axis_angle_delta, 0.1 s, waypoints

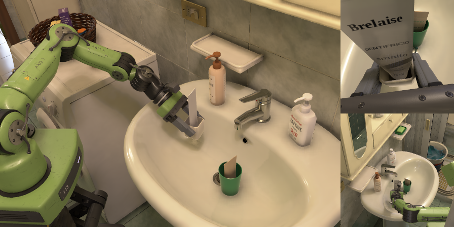R 462 261 834, 72 -31 -62, -39 -92 0, 56. Camera 545 -532 1561, -15 75 -64, 99 11 -10

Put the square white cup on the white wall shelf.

position: -1.0 1.6 2.5; rotation: -0.02 -0.03 1.00 5.4; gripper: 5.4
